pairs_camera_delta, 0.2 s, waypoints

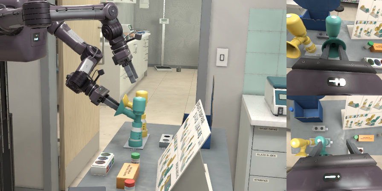R -38 -71 1622, 41 90 17, -8 22 -97, 80. L -109 51 1741, 83 56 -1, -16 22 -96, 29. Base. Camera 1471, 3 -98 -22

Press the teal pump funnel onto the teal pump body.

R: position x=+1 y=+0 z=+0 rotation rx=+0.0 ry=+0.0 rz=+0.1 | L: position x=+4 y=+1 z=+2 rotation rx=-0.2 ry=+0.1 rz=-0.2 grip=+1 | base forward=+0 left=+0 turn_left=+0.0
